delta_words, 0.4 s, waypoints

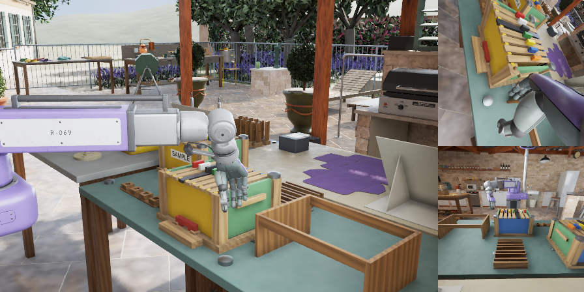R 19 441 1077, 5 96 -27, 19 26 95, 54, tips 15 13 122, 21 82 123, 4 82 123, -13 84 120, -28 85 106. Base. Camera 1398, 0 25 97, 100 0 0

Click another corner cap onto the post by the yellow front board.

R left 10 down 25 away 15 tipaway 13 cw 11 tipright 4 open 1t500500500m500500500r500501500l500500500 B500500500
